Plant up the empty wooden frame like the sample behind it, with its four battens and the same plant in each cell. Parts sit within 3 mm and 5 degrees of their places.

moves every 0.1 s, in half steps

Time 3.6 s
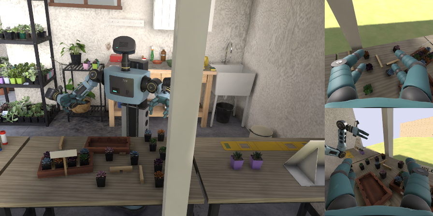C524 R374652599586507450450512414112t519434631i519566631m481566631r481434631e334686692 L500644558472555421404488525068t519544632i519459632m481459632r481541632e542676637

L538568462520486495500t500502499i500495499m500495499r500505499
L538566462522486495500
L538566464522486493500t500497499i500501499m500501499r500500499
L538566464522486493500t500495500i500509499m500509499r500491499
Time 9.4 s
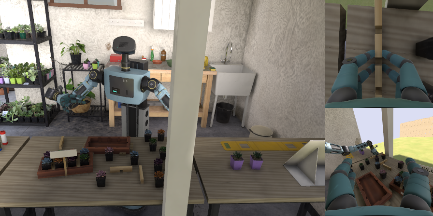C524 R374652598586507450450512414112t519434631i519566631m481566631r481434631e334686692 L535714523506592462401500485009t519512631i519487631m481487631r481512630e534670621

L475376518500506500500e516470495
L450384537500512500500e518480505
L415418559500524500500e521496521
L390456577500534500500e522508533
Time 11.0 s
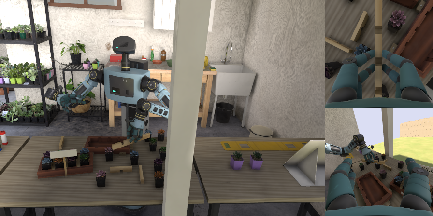C524 R374652599586507450450512414112t519434631i519566631m481566631r481434631e334686692 L460694573471593478445503584009t519512631i519487631m481487631r481512630e534675624

L365498590502562500500e417532455
L365498590502558500500e413518449
L365502590502554500500e413510451
L369510588502548502500
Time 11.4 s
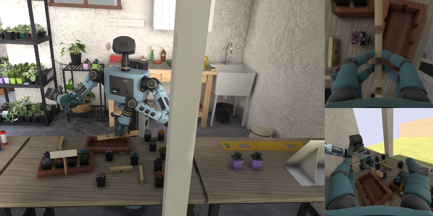C524 R374652599586507450450512414112t519434631i519566631m481566631r481434631e334686692 L438694588467594490477502597009t519512631i519487631m481487631r481512630e520678616

L394538574502536502500
L423566555502522502500t500483492i500528484m500527485
L458576533
L481566515500504502500
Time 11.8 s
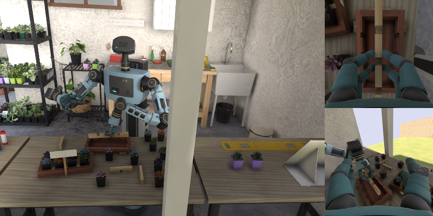C524 R373652599586507450450512414112t519434631i519566631m481566631r481434631e334686693 L422703598466594496493502600009t519512631i519487631m481487631r481512630e510682615

L496540506
hold
hold
L500500502
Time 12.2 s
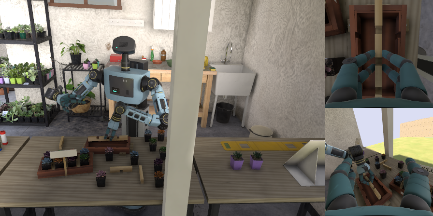C524 R374652599586507450450512414112t519434631i519566631m481566631r481434631e334686693 L422708599465594496493501600009t519512631i519487631m481487631r481512630e511683616

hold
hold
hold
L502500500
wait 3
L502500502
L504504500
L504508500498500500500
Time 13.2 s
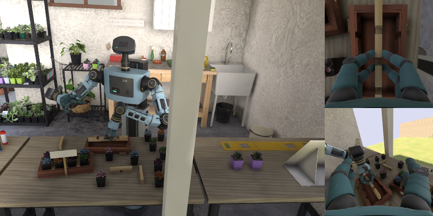C524 R374652599586507450450512414112t519434631i519566631m481566631r481434631e334686692 L422708599465594496493501600009t519512631i519487631m481487631r481512630e511683616

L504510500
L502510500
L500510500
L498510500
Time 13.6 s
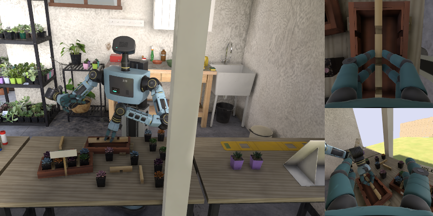C524 R374652599586507450450512414112t519434631i519566631m481566631r481434631e334686692 L422710598465594495493502600000t519507629i519493629m481487631r481512630e512683617

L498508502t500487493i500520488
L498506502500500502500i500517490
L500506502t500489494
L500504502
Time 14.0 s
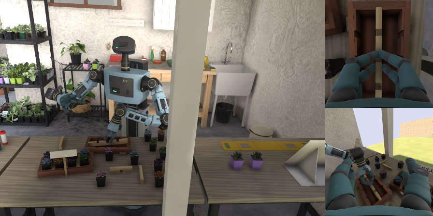C524 R374652599586507450450512414112t519434631i519566631m481566631r481434631e334686692 L422711598465593495493502600000t519506628i519495627m481487631r481512630e512684617

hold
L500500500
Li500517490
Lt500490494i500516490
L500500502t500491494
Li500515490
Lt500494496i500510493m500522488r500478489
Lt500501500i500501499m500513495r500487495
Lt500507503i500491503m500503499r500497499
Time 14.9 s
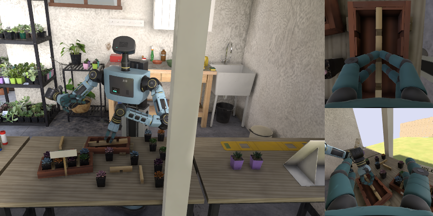C524 R374652599586507450450512414112t519434631i519566631m481566631r481434631e334686692 L422711598464593495493502600000t519507627i519495627m481487631r481512630e512684617

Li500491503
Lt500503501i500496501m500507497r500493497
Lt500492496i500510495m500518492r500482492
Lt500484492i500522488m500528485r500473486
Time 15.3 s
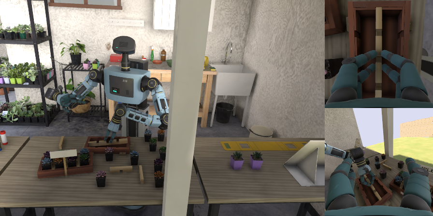C524 R374652599586507450450512414112t519434631i519566631m481566631r481434631e334686692 L422711598464593495493502600004t519510629i519491628m481486631r481513630e512684617

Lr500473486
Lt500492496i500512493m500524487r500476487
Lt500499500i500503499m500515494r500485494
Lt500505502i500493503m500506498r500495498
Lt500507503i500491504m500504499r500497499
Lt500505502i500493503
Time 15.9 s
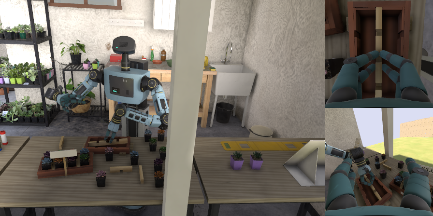C524 R374652599586507450450512414112t519434631i519566631m481566631r481434631e334686692 L422711598464593495493502600003t519510629i519491628m481486631r481513631e512684617

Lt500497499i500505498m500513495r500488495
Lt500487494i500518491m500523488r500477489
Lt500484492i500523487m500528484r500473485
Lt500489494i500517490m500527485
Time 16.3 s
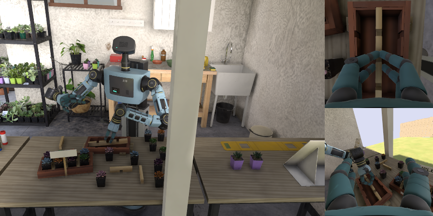C524 R374652599586507450450512414112t519434631i519566631m481566631r481434631e334686692 L422711598464593495493502600000t519507627i519496626m481487631r481512630e512684617

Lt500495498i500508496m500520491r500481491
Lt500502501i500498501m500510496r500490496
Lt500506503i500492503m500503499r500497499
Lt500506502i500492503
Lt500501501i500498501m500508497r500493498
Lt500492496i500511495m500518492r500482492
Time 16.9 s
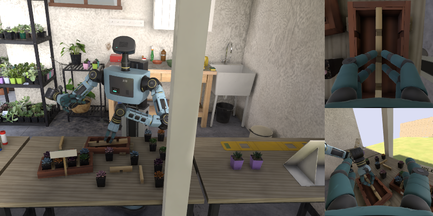C524 R374652599586507450450512414112t519434631i519566631m481566631r481434631e334686692 L422711598464593495493502600006t519512630i519489629m481486631r481513631e512684617

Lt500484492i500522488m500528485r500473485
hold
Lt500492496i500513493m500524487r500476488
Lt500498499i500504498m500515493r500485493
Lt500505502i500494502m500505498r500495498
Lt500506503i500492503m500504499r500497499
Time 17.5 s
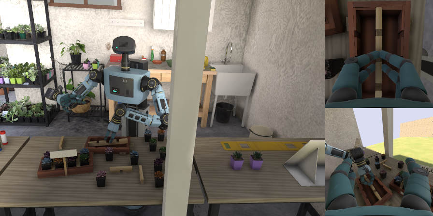C524 R374652599586507450450512414112t519434631i519566631m481566631r481434631e334686692 L422711598464593495493502600000t519508628i519494627m481487631r481513630e512684617

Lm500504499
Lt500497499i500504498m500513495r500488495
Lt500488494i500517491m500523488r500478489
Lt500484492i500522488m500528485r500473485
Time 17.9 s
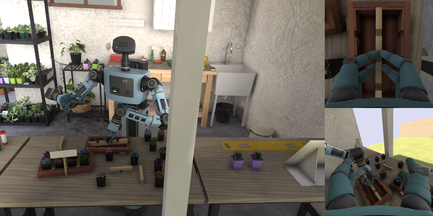C524 R374652599586507450450512414112t519434631i519566631m481566631r481434631e334686692 L422711598464593495493502600000t519508628i519494627m481487631r481513630e512684617

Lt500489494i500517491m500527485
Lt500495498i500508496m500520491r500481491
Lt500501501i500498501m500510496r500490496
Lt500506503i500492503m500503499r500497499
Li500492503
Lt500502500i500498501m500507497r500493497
